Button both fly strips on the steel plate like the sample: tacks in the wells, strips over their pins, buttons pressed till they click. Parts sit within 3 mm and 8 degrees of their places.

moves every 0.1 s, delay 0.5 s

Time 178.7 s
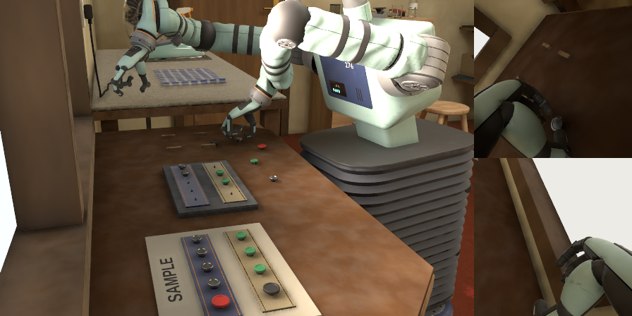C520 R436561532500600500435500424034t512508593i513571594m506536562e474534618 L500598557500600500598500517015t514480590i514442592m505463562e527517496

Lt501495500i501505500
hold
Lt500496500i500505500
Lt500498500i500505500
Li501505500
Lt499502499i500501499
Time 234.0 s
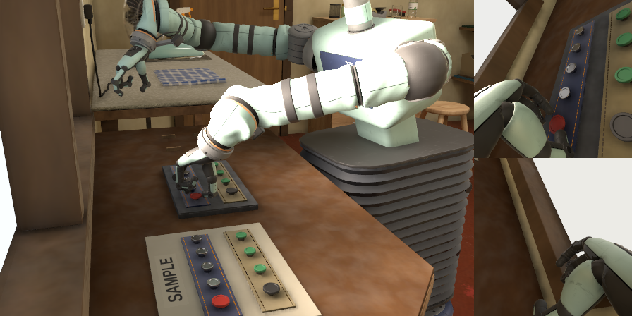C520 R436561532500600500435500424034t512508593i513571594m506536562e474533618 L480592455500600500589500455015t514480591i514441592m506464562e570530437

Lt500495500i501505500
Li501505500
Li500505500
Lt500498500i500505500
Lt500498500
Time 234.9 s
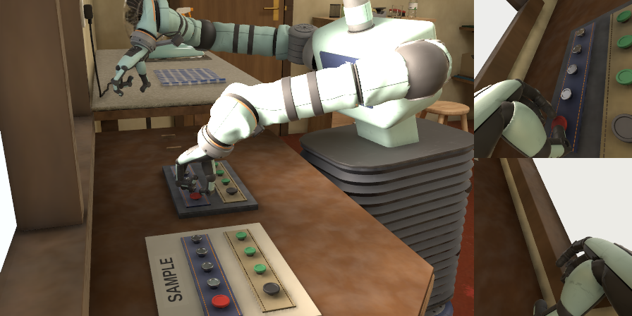C520 R436561532500600500435500424034t512508593i513571594m506536562e474533618 L480592455500600500589500455005t515474591i515450592m506464562e570530437

Lt500499500i500501500
L501499501t500499500
L501502500499500500500i500499500
L501506500t500499500
L501508501
L501512501t500499500
L501515500t500499500i500501500
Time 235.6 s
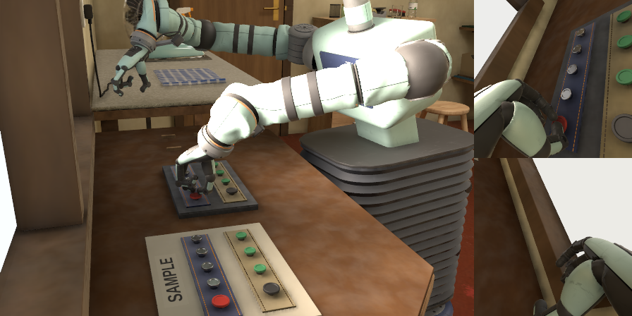C520 R436561532500600500435500424034t512508593i513571594m506536562e474533618 L480592455500600500589500455000t515470591i515453592m506464562e570530437

L501516500500501499500t500497499i500503499m500500498
Lt501497500i500503500m500500497
L502510500
L502500499m500500497
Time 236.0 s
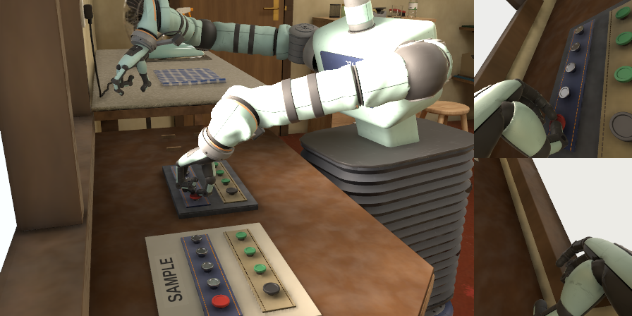C520 R436560532500600500435499424034t512508593i513571594m506536562e474533618 L480593455499600499589500455000t515469590i516452591m506463562e570530437

L502496499
L502496499m500500497
L503497500t500500501
Lt500499500i500501501m500500498
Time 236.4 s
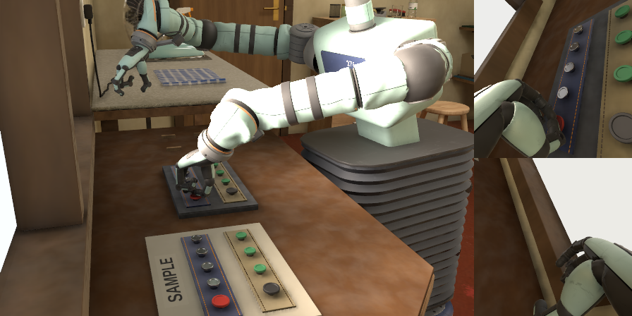C520 R436561532500600500435500424034t512508593i513571594m506536562e474534618 L479594455499600500589501454000t514466586i516455587m506463560e569532437

Lt500502501i499497502m500500503
hold
Lt500503501i499497501
L501496501t500508501i499491501m500500502
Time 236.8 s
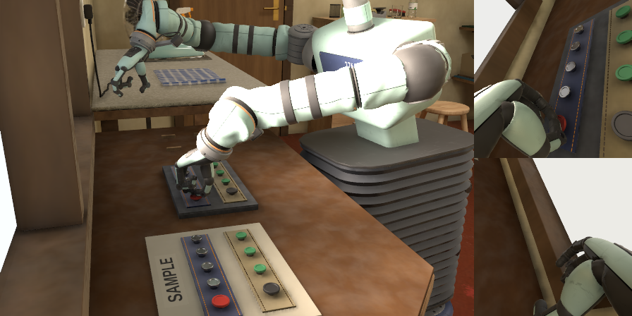C520 R436561531500600500435500424034t512508593i513571594m506536562e474533618 L479593454500600499589500454000t515466589i516455590m506463556e570531437

L501491501t499512501i498484500
L506485499t499516501i498482500m500500502
L513479497t499513501i499488500m499500503e509488498
L520472494t499508500i499495500
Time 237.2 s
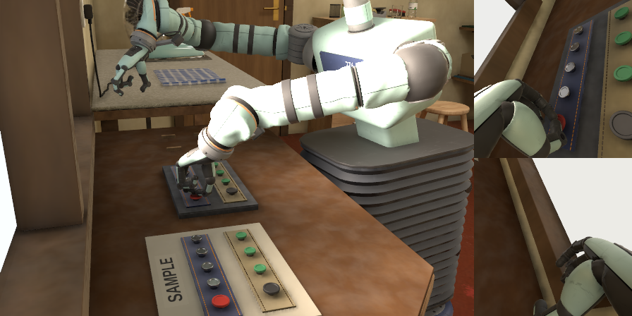C520 R436560532500600500435500424034t512508593i513571594m506536562e474533618 L480593454500600499589500454000t515468590i516454591m506464559e570531437

L526466491m500500501
L527465491
L524469492
L518476494
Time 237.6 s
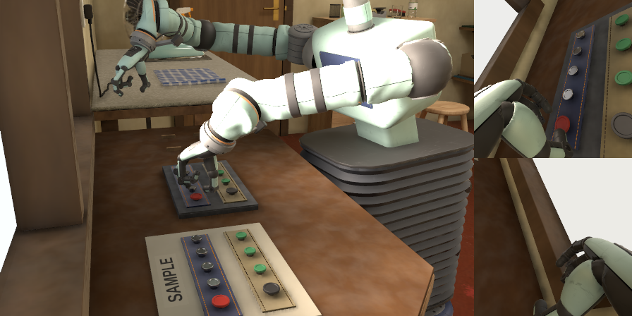C520 R436561532500600500435500424034t512508593i513571594m506536562e474533618 L482588454500600499589500454022t514484591i513435591m505464561e574527436

L512483496
L507491499
L503496501
hold
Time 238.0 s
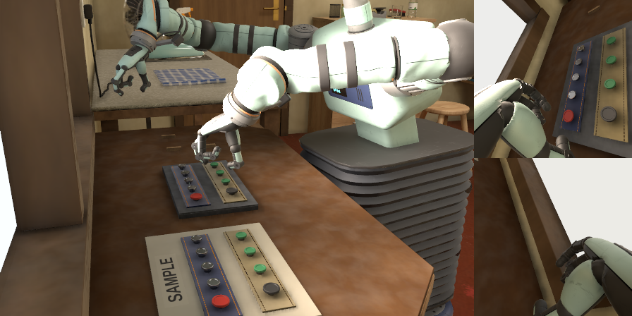C520 R436560532500600500435500424034t512508593i513571594m506536562e474533618 L492575450499600499589500454025t513487591i513434591m505464562e583522434

hold
hold
hold
hold
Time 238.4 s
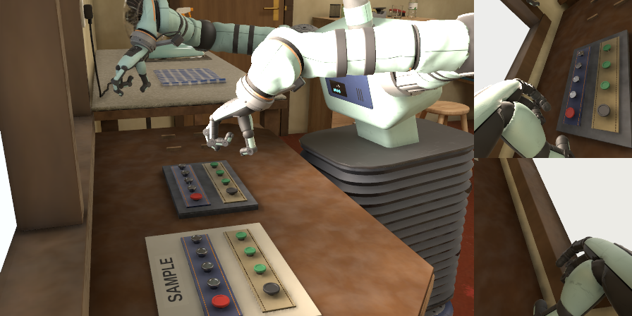C520 R436561532500600500435500424034t512508593i513571594m506536562e474534618 L496570449500600499589500454025t513487591i513434591m505464562e589520434

hold
hold
hold
hold
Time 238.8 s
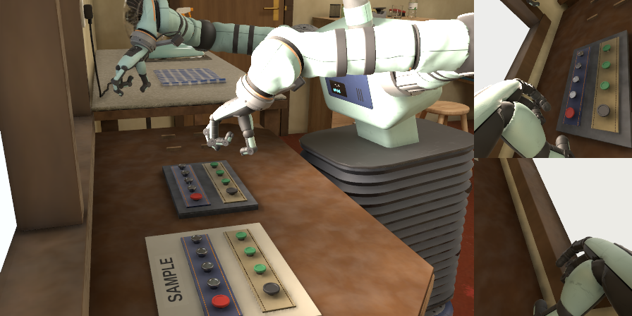C520 R436561532500600500435500424034t512508593i513571594m506536562e474534618 L496570449500600499589500454025t513487591i513434591m505464562e589520434

hold
hold
hold
hold
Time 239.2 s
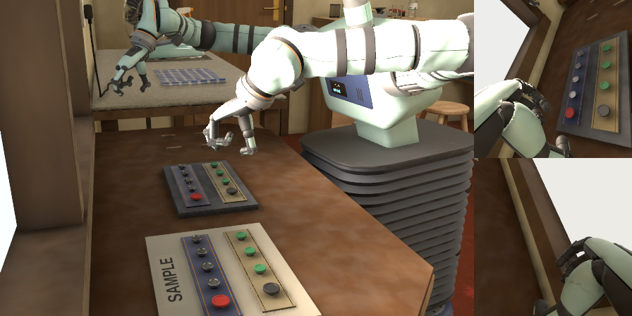C520 R436561532500600500435500424034t512508593i513571594m506536562e474534618 L496570449500600499589500454025t513487591i513434591m505464562e589520434

done
